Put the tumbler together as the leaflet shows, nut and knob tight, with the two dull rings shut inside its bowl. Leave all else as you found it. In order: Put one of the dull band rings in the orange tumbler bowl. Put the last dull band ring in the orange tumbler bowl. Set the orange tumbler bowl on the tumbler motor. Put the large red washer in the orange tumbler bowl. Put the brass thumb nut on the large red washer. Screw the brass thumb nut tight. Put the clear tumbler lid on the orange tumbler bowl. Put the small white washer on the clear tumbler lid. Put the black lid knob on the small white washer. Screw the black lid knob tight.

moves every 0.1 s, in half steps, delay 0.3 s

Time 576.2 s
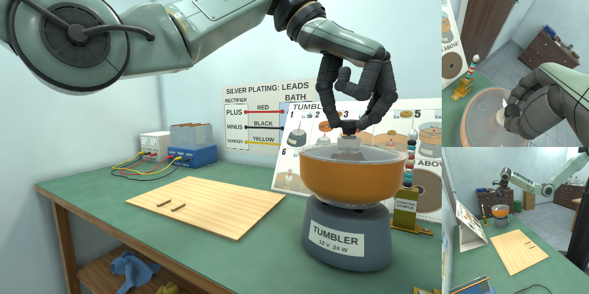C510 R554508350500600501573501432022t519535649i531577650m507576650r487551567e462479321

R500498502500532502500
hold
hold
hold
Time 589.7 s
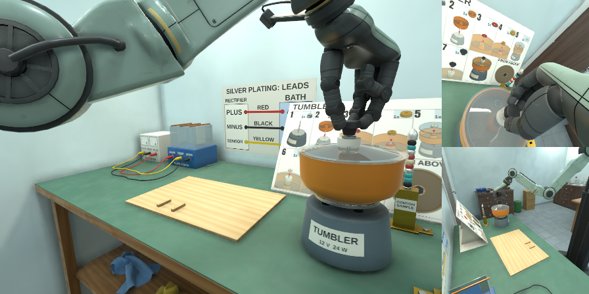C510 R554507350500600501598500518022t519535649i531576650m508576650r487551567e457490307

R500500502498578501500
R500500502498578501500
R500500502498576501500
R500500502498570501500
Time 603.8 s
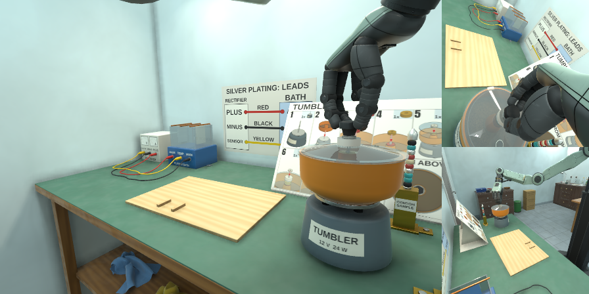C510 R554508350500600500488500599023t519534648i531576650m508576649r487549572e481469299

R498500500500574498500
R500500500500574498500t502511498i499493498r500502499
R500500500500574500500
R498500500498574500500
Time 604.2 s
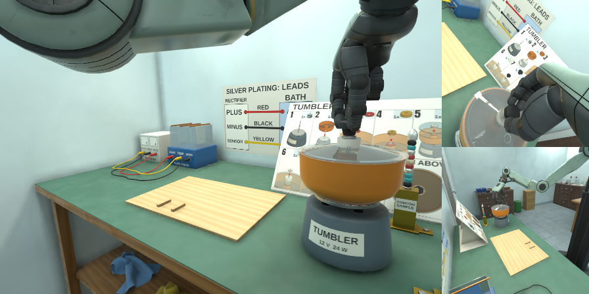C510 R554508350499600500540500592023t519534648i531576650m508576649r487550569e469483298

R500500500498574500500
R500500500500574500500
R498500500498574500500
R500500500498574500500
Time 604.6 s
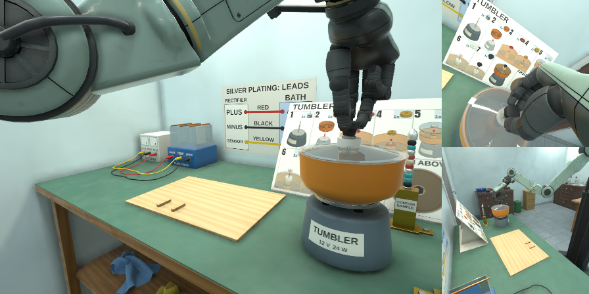C510 R554508350500600500584500555022t519535648i531576650m508576649r487552568e460490302

R500500502498574500500
R500500502498576501500
R500500500498576501500
R500500500498576500500
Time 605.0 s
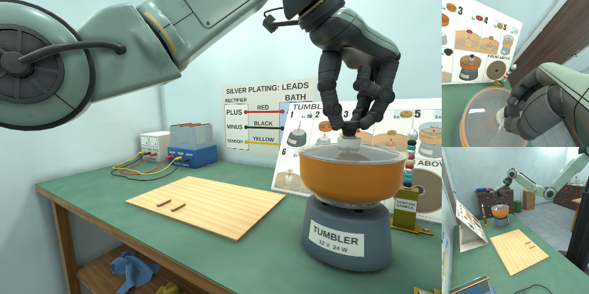C510 R554508350500600501600500500022t519534648i531576650m508576649r487552568e457489310

R500500502498578500500
R500500500500576500500
R500500500500568500500
R500500500500562502500
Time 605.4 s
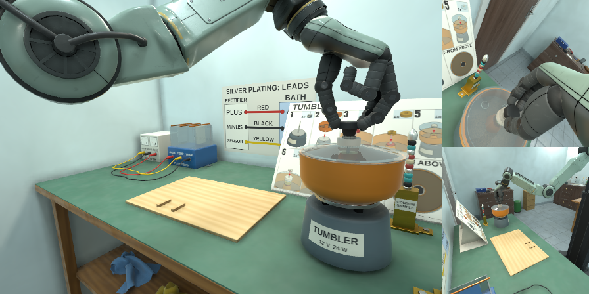C510 R554508350500600501583500444022t519534648i531576650m508576649r487552568e461481320

R500500500500546502500
R500500500498520501500
R500500500500504500500
R498500500500500500500
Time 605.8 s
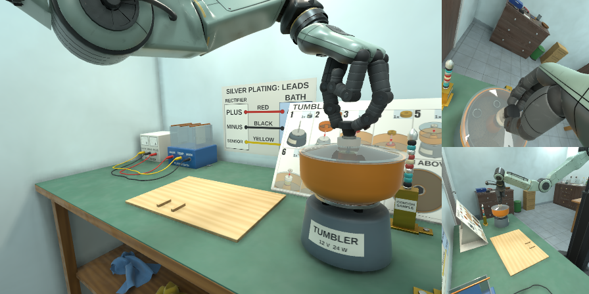C510 R554508350500600501545501411022t519534648i531575650m508576649r487552568e469467327

hold
Rt501506498i499497499m500497499
R500500500500498500500t499500500i500499500m500500501
R500500500500490500500t500499500i500501500m500501500
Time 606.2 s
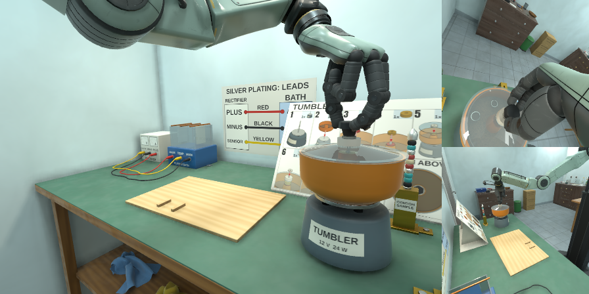C510 R554508350500600500540500409022t519534649i531576650m508576649r487552568e469466328

R498500500500480500500
R498500500500464500500t500499500i500501500m500501500
R500500500500446500500i500501500m500502500
R500500500500432500500t500495500i500505500m500506500r500500501
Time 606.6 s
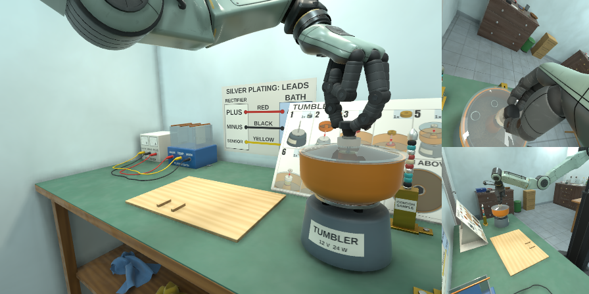C510 R554508350500600500545500411025t519533649i531577650m508577650r487552568e468469326

R500500500500428500500t500496500i500506500m500506500r500498505
R500500498502428499500t500498500m500504500r500499506
R500500498502426499500i500502500r500499506
R498502500500426500500r500499506
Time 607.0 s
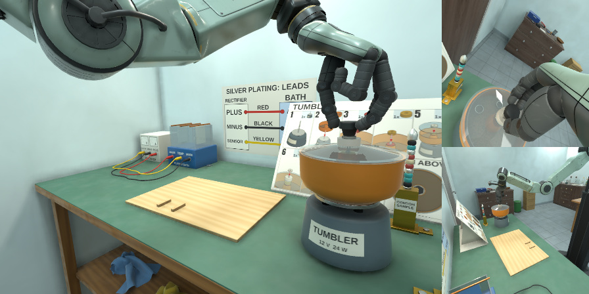C510 R554508350499600500579500439031t519530649i531580650m508581650r487552568e460482319

R500500500500428500500r500498505
R500500498502430500500r500498504
R500500498502430500500
R502500499502430500500
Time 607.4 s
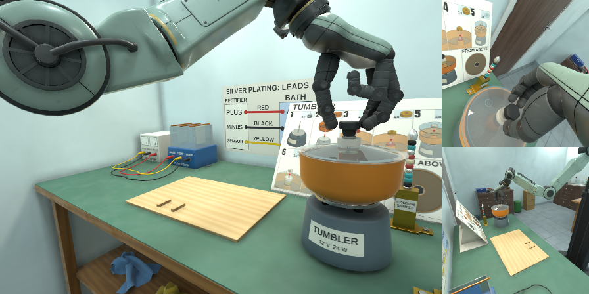C510 R554508350500600499600500492035t519529649i531584650m508583650r487550576e457489310

R502500499502430500500r500500501
R500500500501430502500
R500500500501430502500
R502500499503430503500
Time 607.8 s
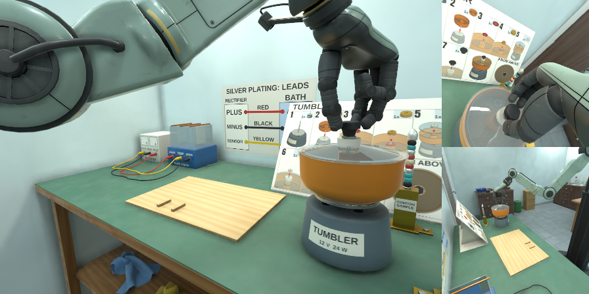C510 R554508350501600499589500545035t519529649i531584650m508583650r487548579e460490302

R502500499503428503500
R500500498501428502500
R500500498501428502500
R500498500501432502500
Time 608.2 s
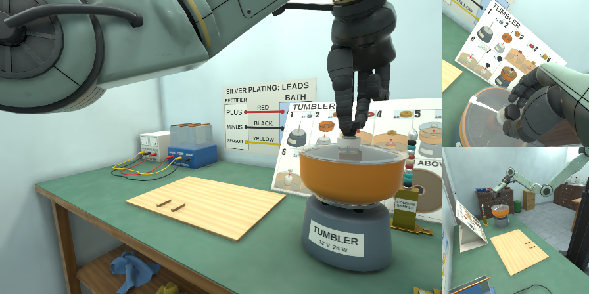C510 R554508350500600499553500585035t519529649i531584650m508583650r487548580e469484298

R500498500500436502500
R500498500500442502500
R500498500500450500500
R500498500500456500500
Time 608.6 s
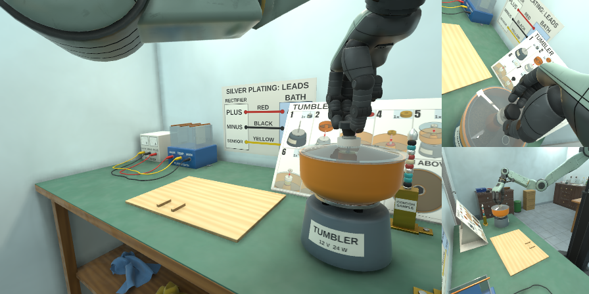C510 R554508350500600500502500600035t519529649i531584650m508583650r487548580e480470299

R500498500500464502500
R500498500500482500500
R500500500500496500500
hold
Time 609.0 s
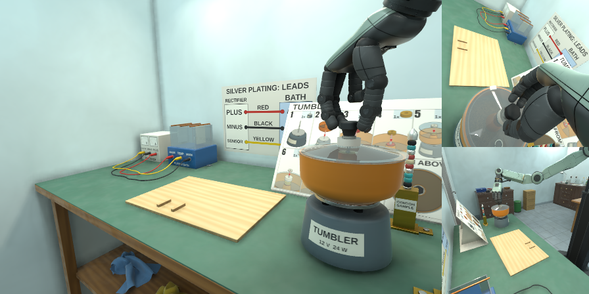C510 R555508350500600500464500593035t519529649i531584650m508583650r487548580e488455301

hold
Rt501502500i500497500m500498500
Rt501505500i500494500m500495500
hold
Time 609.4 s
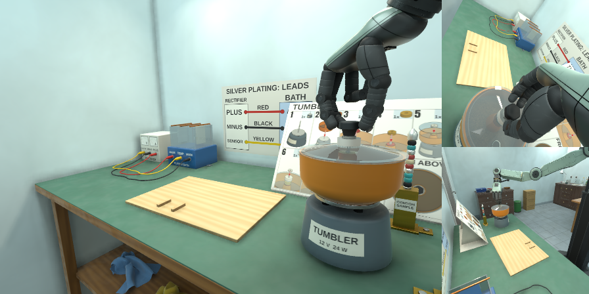C510 R555508350500600500460500592035t519529649i531584650m508583650r487548580e489453302

Rt500504500i500494500m500495500
Rt500504500i500494500m500495500
Rt500499500i500499500m500498500
Rt500504499i499498499m500499499r500500499
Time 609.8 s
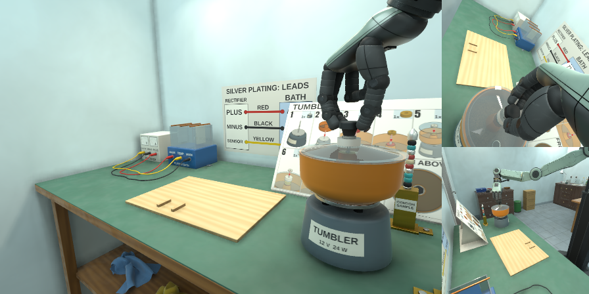C510 R555508350500600500460500592025t520533649i531577650m508578650r487548580e489453302

Rt501509497i499496498m500497498r500500497
Rt501514497i499494498m499495498r500500496
Rt501512497
R500498500500504500500t501512497i499493498r500500497
R500498500500520500500m500494498r500500497
R498498500500536500500r500500497
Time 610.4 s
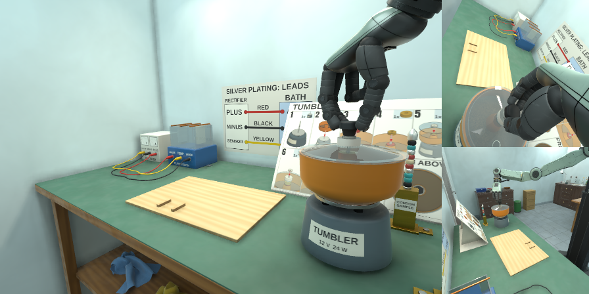C510 R555508350500600500460500592023t520535648i531577650m508577649r487549577e489453302

R498498500500544500500m500495498r500500497
R500498500500552500500r500501497
R500498500500558498500
R498500500500564498500r500501497
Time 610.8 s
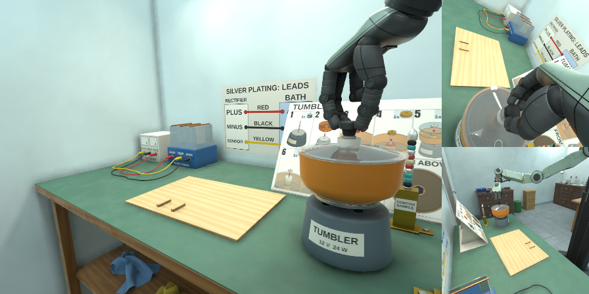C510 R554508350500600500478500598022t519535648i531576650m508577649r487549573e483465299

R498500500500570500500
R500498500500574500500
R500498502500574500500r500501498
R500498502500574500500
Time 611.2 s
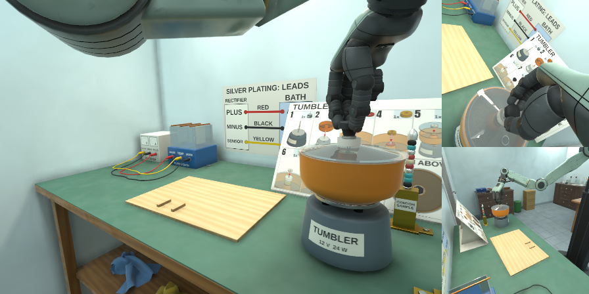C510 R554508350500600500525500597022t519535648i531576650m508577649r487550570e472480298

R500498500500574500500
R500498500498574500500
R500498502498572500500
R500498502498572500500
